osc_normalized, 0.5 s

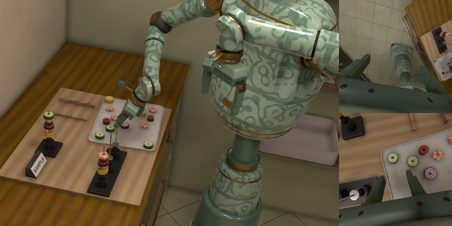R 328 -376 108, 35 -36 -87, -72 -70 0, 48. L 410 211 560, 0 0 -100, 0 -100 0, 110. Base. Camera 1271 1033 1254, -54 -64 -54, -80 58 12

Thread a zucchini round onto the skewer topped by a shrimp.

[-0.067, -0.393, -0.230, 0.003, 0.002, -0.133, 0.13, 0.000, 0.000, 0.000, 0.000, 0.000, 0.000, -1.00, 0.000, 0.000, 0.000]
